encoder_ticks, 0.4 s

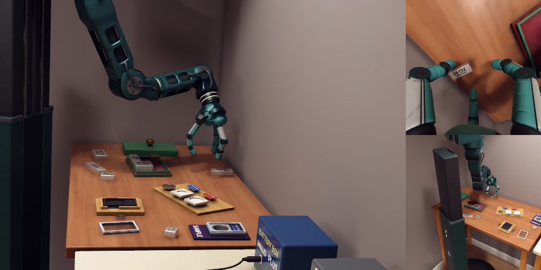R joints -51 19 82 -40 -97 -99, 396 277 936, 0 0 -100, -80 60 0, 78, tips 0 -48 153, 41 24 152, -41 24 153. Torso joints 826. Base. Camera 814 -1527 1393, -23 95 -21, 96 25 7
1469,2269,2979,1590,945,923,78,0,-48,153,41,24,152,-41,24,153,826,0,0,2048

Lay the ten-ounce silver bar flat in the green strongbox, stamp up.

1493,2375,2749,1594,1041,999,79,0,-47,152,42,24,152,-41,23,153,826,0,0,2048
